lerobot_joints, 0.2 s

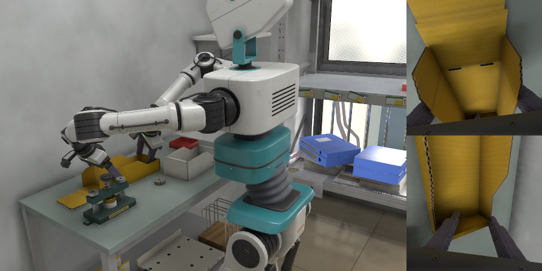R joints 103 -11 -121 81 -103 73 22, 525 42 902, 51 -20 -84, 82 -20 54, 63. L joints 89 48 -109 76 -53 62 -81, 519 216 877, -4 -51 -86, 100 -8 0, 115. Torso joints 379. Base. Camera -531 1041 1476, 57 -76 -32, -81 -59 -4
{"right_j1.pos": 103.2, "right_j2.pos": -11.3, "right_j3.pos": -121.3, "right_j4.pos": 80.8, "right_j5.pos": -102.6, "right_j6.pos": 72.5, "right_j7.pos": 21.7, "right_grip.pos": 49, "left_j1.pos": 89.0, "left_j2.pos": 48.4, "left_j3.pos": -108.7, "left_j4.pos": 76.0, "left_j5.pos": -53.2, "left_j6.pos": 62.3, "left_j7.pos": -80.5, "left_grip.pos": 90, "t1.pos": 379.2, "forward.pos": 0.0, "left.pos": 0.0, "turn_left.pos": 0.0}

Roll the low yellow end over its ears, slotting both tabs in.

{"right_j1.pos": 101.9, "right_j2.pos": -11.0, "right_j3.pos": -121.3, "right_j4.pos": 78.6, "right_j5.pos": -100.3, "right_j6.pos": 72.6, "right_j7.pos": 18.5, "right_grip.pos": 48, "left_j1.pos": 89.4, "left_j2.pos": 48.4, "left_j3.pos": -109.1, "left_j4.pos": 76.0, "left_j5.pos": -54.2, "left_j6.pos": 62.5, "left_j7.pos": -80.1, "left_grip.pos": 86, "t1.pos": 378.0, "forward.pos": -0.1, "left.pos": 0.0, "turn_left.pos": 0.0}
